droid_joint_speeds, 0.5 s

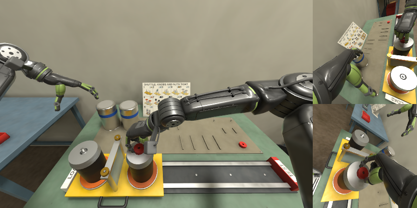R joints 112 23 -102 119 87 -44 32, 351 71 250, 0 2 -100, 33 94 2, 11, tips -3 29 124, 33 65 125, 7 45 70, -10 42 62, -21 41 55. L joints 85 59 -48 76 108 -99 -20, 480 333 370, -19 -15 -97, -64 77 1, 96, tips 15 24 116, 21 -118 116, 4 -119 118, -13 -119 114, -28 -116 94. Torso joints 401. Base. Head 0 34. Camera 112 2 622, 82 0 -57, 0 -100 0

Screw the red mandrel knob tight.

[0.00, 0.00, 0.00, 0.00, 0.00, 0.00, 0.00, 0.94, 0.017, -0.001, -0.007, -0.013, 0.006, -0.002, 0.000, 0.000, 0.000, 0.000, 0.000, 0.000, 0.000, 0.000, 0.000, 0.00, 0.00, 0.00, 0.00, 0.00, 0.00, 0.00, 0.00, 0.000, 0.000, 0.000, 0.000, 0.000, 0.000, 0.000, 0.000, 0.000, 0.000, 0.000, 0.000, 0.000, 0.000, 0.000, 0.000, 0.000, 0.000, 0.000, 0.00, 0.00]
